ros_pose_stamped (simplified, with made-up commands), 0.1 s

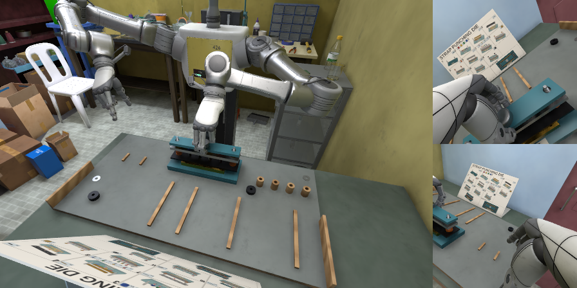R 553 -190 152, 0 34 -94, 98 17 6, 73, tips 9 -10 133, 16 111 135, 6 47 81, -11 43 71. L 611 135 111, 0 3 -100, -100 -1 0, 34, tips 14 -26 134, 25 -76 135, 7 -76 135, -11 -47 60. Base. Camera 1085 298 517, -75 -20 -63, -27 96 2
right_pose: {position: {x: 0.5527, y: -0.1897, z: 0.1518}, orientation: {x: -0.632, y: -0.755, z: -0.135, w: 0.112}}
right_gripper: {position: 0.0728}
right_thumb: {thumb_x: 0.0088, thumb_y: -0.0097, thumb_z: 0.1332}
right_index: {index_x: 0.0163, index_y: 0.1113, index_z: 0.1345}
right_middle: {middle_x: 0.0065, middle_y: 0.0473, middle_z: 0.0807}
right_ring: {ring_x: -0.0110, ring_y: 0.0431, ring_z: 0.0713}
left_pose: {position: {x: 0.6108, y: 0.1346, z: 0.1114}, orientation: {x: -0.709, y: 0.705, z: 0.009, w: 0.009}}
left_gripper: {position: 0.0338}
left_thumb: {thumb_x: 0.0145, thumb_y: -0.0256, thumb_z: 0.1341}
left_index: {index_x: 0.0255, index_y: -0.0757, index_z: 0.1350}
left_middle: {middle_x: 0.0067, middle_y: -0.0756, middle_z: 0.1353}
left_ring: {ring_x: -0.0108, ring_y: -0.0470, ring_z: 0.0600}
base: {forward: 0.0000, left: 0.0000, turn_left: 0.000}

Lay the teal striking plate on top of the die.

right_pose: {position: {x: 0.5653, y: -0.1892, z: 0.1456}, orientation: {x: -0.630, y: -0.760, z: -0.126, w: 0.103}}
right_gripper: {position: 0.0579}
right_thumb: {thumb_x: 0.0109, thumb_y: 0.0006, thumb_z: 0.1337}
right_index: {index_x: 0.0162, index_y: 0.0987, index_z: 0.1352}
right_middle: {middle_x: 0.0063, middle_y: 0.0473, middle_z: 0.0810}
right_ring: {ring_x: -0.0110, ring_y: 0.0435, ring_z: 0.0706}
left_pose: {position: {x: 0.6101, y: 0.1349, z: 0.1118}, orientation: {x: -0.709, y: 0.705, z: 0.009, w: 0.010}}
left_gripper: {position: 0.0214}
left_thumb: {thumb_x: 0.0145, thumb_y: -0.0247, thumb_z: 0.1341}
left_index: {index_x: 0.0249, index_y: -0.0762, index_z: 0.1350}
left_middle: {middle_x: 0.0068, middle_y: -0.0762, middle_z: 0.1359}
left_ring: {ring_x: -0.0108, ring_y: -0.0464, ring_z: 0.0604}
base: {forward: -0.0001, left: 0.0000, turn_left: 0.000}
